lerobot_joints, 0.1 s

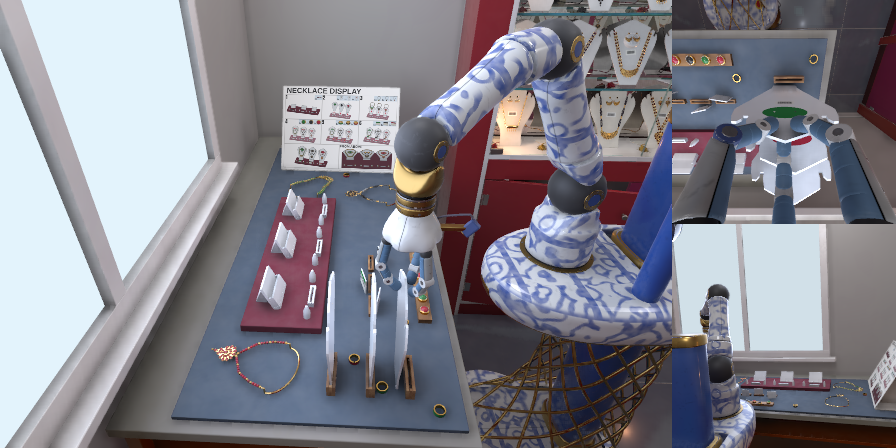R joints -13 23 25 90 -10 69 -15, 462 250 1109, 0 0 -100, 57 82 0, 17, tips 0 -16 147, 15 9 146, -14 8 147. Torso joints 585. Base. Camera 593 815 1602, -2 -84 -55, -100 3 -1
{"j1.pos": -13.3, "j2.pos": 23.4, "j3.pos": 24.7, "j4.pos": 89.5, "j5.pos": -10.1, "j6.pos": 69.4, "j7.pos": -15.3, "grip.pos": 12, "thumb_x.pos": 0.0, "thumb_y.pos": -15.7, "thumb_z.pos": 146.6, "index_x.pos": 14.9, "index_y.pos": 8.5, "index_z.pos": 146.4, "middle_x.pos": -14.3, "middle_y.pos": 8.1, "middle_z.pos": 146.9, "t1.pos": 585.3, "forward.pos": 0.0, "left.pos": 0.0, "turn_left.pos": 0.0}

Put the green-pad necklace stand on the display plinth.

{"j1.pos": -13.3, "j2.pos": 23.4, "j3.pos": 24.7, "j4.pos": 89.5, "j5.pos": -10.1, "j6.pos": 69.3, "j7.pos": -15.3, "grip.pos": 5, "thumb_x.pos": 0.0, "thumb_y.pos": -10.7, "thumb_z.pos": 146.6, "index_x.pos": 10.9, "index_y.pos": 6.5, "index_z.pos": 146.4, "middle_x.pos": -9.3, "middle_y.pos": 5.1, "middle_z.pos": 146.9, "t1.pos": 585.3, "forward.pos": 0.0, "left.pos": 0.0, "turn_left.pos": 0.0}
